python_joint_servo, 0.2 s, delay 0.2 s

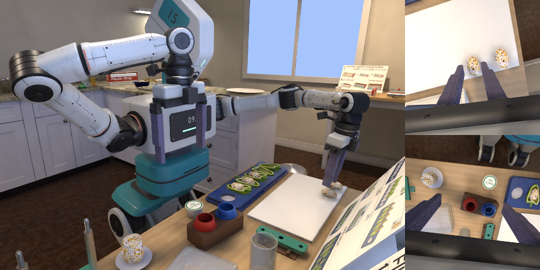R joints 152 48 -110 113 -43 100 -118, 310 -208 231, 0 0 -100, 0 100 0, 128. L joints 103 27 -96 61 -76 102 -150, 553 212 68, -13 1 -99, 9 100 -1, 36. Torso joints 206. Base. Camera 777 -646 466, -64 71 -29, 74 67 -1
right.servo_j([2.645, 0.843, -1.922, 1.980, -0.756, 1.753, -2.055])
right.gripper.move(0.128)
left.servo_j([1.795, 0.465, -1.672, 1.065, -1.325, 1.778, -2.618])
left.gripper.move(0.036)
torso.move(0.206)
base.move(0.000, 0.000, 0.000)

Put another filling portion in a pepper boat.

right.servo_j([2.644, 0.843, -1.923, 1.979, -0.755, 1.753, -2.056])
left.servo_j([1.793, 0.462, -1.676, 1.067, -1.336, 1.766, -2.617])
